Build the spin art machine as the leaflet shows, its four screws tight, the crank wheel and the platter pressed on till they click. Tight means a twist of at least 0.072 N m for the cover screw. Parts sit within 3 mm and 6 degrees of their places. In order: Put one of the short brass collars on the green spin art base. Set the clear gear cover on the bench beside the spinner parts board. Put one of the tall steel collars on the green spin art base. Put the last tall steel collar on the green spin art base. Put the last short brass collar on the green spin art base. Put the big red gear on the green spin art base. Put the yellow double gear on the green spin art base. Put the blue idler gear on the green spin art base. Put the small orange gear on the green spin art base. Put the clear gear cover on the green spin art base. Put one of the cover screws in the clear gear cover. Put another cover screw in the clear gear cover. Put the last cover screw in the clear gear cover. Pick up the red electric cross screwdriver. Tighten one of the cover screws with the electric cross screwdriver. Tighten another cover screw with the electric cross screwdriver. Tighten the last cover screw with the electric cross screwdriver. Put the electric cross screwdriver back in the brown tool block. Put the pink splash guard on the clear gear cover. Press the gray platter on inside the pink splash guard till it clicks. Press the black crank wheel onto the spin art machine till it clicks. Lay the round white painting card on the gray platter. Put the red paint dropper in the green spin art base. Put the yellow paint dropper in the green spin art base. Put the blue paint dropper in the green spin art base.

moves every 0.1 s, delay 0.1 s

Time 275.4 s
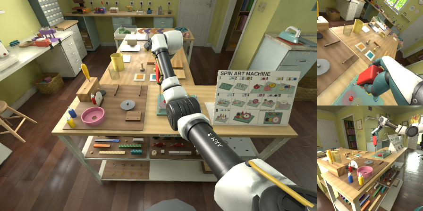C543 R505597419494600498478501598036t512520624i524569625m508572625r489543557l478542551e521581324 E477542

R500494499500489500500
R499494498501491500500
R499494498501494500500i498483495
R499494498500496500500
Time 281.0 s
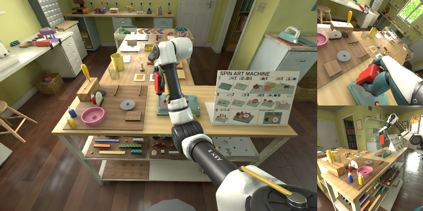C543 R504596394494600497457500590036t514520624i524571625m507572625r489543556l478542551e526601316 E477542

hold
hold
hold
hold
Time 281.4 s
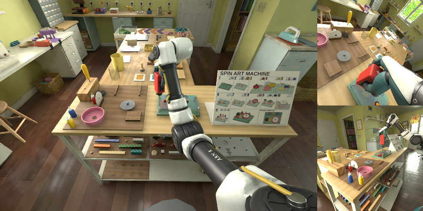C543 R504596394494600497457500590036t515520624i524571625m507571625r489543556l478542551e526601316 E477542

hold
R499505498
hold
R499506498
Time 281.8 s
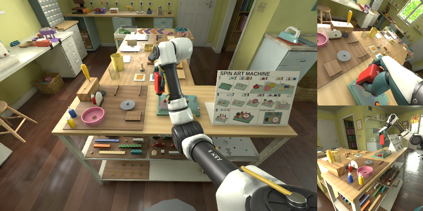C543 R504597394494600497457500590036t515520624i524571625m507571625r489543556l478542551e526601316 E477542

hold
hold
hold
hold
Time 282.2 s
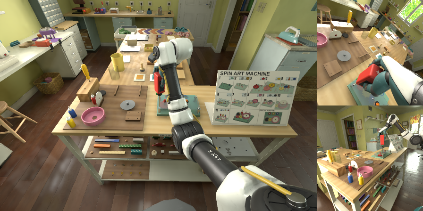C543 R504597394494600497457500590036t515520624i524571625m507571625r489543556l478542551e526601316 E477542

hold
hold
hold
R499506498
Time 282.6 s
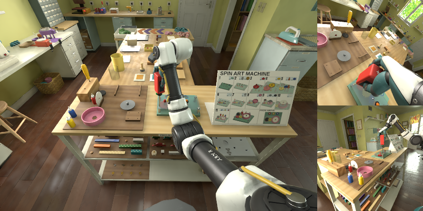C543 R504597394494600497457500590036t515520624i524571625m507571625r489543556l478542551e526601316 E477542

Rt506534489m499485495
hold
hold
hold
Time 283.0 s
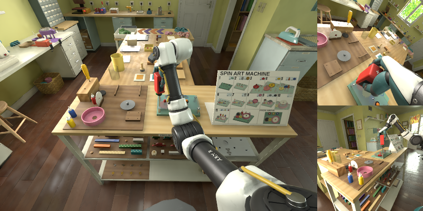C543 R504597394494600497457500590036t517520624i524571625m507571625r489543556l478542551e526601316 E477542

hold
hold
Rt502534489
hold
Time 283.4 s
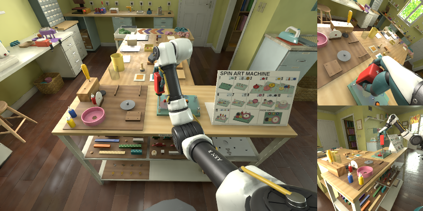C543 R504597394494600497457500590036t517520624i524571625m507571625r489543556l478542551e526601316 E477542

hold
hold
hold
hold
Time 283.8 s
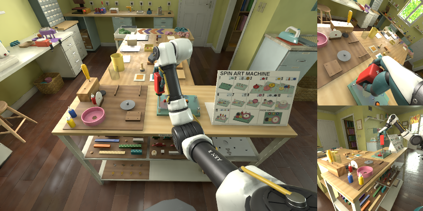C543 R504597394494600497457500590036t516520624i524571625m507571625r489543556l478542551e527601316 E477542

hold
hold
hold
hold
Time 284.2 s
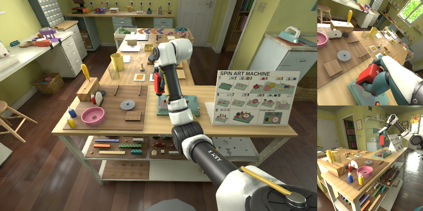C543 R504597394494600497457500590036t516520624i524571625m507571625r489543556l478542551e527601315 E477542

hold
hold
R500504499
hold
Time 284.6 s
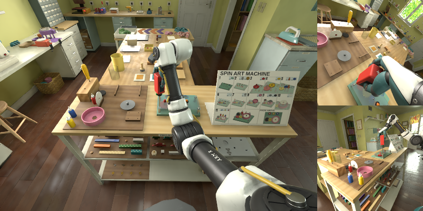C543 R504597394494600497457500590036t513521624i524571625m507572625r489543556l478542551e527601316 E477542

hold
hold
Rt510534489m498483494
R500504498
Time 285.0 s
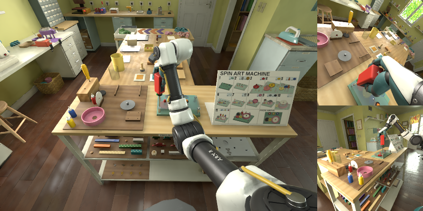C543 R504597394493600497456500590035t509520623i525569625m508572625r489544556l478542551e527601316 E477542

R500504498500502499500t514535489i497486496
hold
Rt515535489
Rt516535488
hold
Rt517536488i496486496
hold
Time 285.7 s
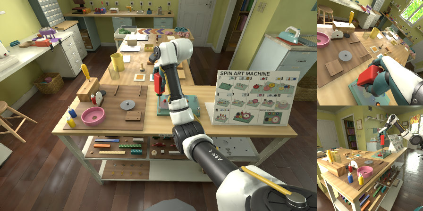C543 R503597394493600496455500589035t509520623i524569625m508572625r489544556l478542551e527601316 E477542

hold
R501502499t518536488
R501500499
R501499499t519536488
hold
Rt520536487
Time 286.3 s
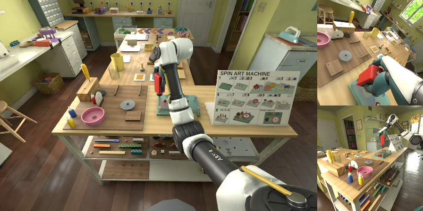C543 R504597393493600496455501589036t510520624i523569625m508572625r489544557l478542551e527601316 E477542

hold
hold
R500498499500499499500
R500497499500494499500
R500496499501491500500
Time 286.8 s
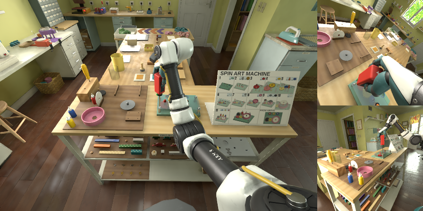C543 R504597393494600495452501588036t512520624i523569625m508572625r489543556l478542551e528601316 E477542

R499495499501491500500
R499495498500493500500t517536487i498483495
R498495498500496500500
R498495498500498500500
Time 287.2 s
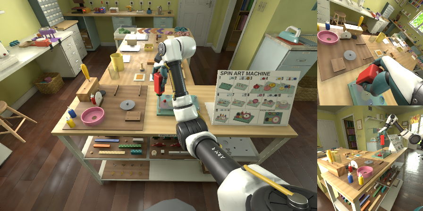C543 R504597393494600495440501580036t517520624i523571625m507572625r489543556l478542551e530599317 E477542

R498495498500498500500
R499495498500499500500t512536487
R499495498500499500500
hold
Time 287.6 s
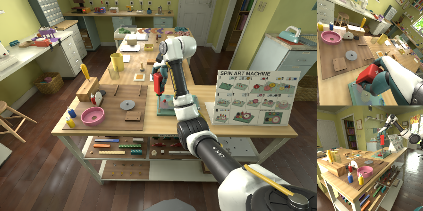C543 R504597393495600495436501577036t519520624i523571625m506571625r489543556l478542551e531598317 E477542

R499494498t509536488
hold
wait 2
R499494498500500500500t508535487
hold
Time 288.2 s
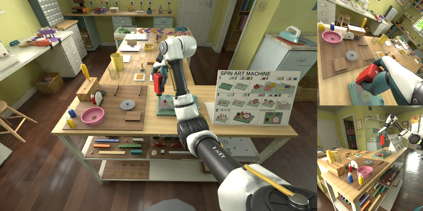C543 R504597393495600494436501576036t519520625i523571625m506571625r489543556l478542551e531598317 E477542

R500494498500499500500t507535488m499485495
hold
Rt506535488
hold
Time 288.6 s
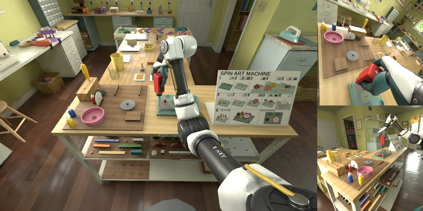C543 R504597393495600494434501575036t519520625i522571625m506571625r489543556l478542551e531598317 E477542

Rt505535488
hold
R499495498
Rt504535488i499482495
hold
R499495498500500500500
R499495498500499500500
R500495498500498500500t503535488
hold
